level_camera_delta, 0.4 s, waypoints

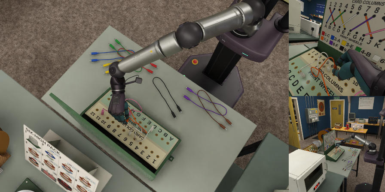R -91 1206 290, 25 84 -48, -28 -41 -87, 2, tips 15 34 124, 16 58 125, 7 45 63, -10 43 56, -22 41 51. Base. Camera 2192, -1 95 32, 100 1 0

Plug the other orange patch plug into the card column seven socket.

R491528488493526468498t502508498i501493498m500501499r500501500l501500500 B500500500
